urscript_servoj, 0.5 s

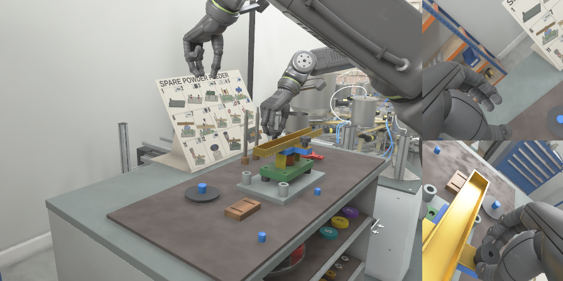R joints 104 48 -111 98 125 -48 -44, 519 -126 141, 1 4 -100, 20 98 4, 19, tips 13 24 103, 20 55 104, 5 56 105, -8 34 53, -18 33 48. L joints 135 39 -114 105 91 -70 64, 533 137 321, 0 0 -100, -100 0 0, 25, tips 13 -21 105, 20 -58 105, 5 -58 105, -8 -34 56, -18 -33 50. Torso joints 718. Base. Camera 29 688 397, 64 -71 -29, -75 -67 0
servoj([1.8227, 0.8352, -1.9292, 1.7018, 2.1807, -0.8292, -0.7709]) # right
rq_move(195) # right
set_thumb([0.013, 0.024, 0.103]) # right
set_index([0.020, 0.055, 0.104]) # right
set_middle([0.005, 0.056, 0.105]) # right
set_ring([-0.008, 0.034, 0.053]) # right
set_little([-0.018, 0.033, 0.048]) # right
servoj([2.3547, 0.6893, -1.9885, 1.8337, 1.5925, -1.2265, 1.1188]) # left
rq_move(177) # left
set_thumb([0.013, -0.021, 0.105]) # left
set_index([0.020, -0.058, 0.105]) # left
set_middle([0.005, -0.058, 0.105]) # left
set_ring([-0.008, -0.034, 0.056]) # left
set_little([-0.018, -0.033, 0.050]) # left
set_torso([0.718])
set_base([0.000, 0.000, 0.0000])

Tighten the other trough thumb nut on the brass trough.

servoj([2.1277, 0.8048, -2.2864, 1.9786, 1.5222, -0.4905, 0.4373]) # right
rq_move(242) # right
set_thumb([0.016, 0.049, 0.093]) # right
set_index([0.018, 0.043, 0.100]) # right
set_middle([0.005, 0.042, 0.099]) # right
set_ring([-0.008, 0.034, 0.050]) # right
set_little([-0.017, 0.033, 0.045]) # right
servoj([2.3555, 0.6860, -1.9868, 1.8272, 1.5958, -1.2287, 1.1147]) # left
rq_move(176) # left
set_thumb([0.013, -0.020, 0.104]) # left
set_little([-0.018, -0.033, 0.051]) # left
set_torso([0.717])
set_base([0.000, 0.000, -0.0001])
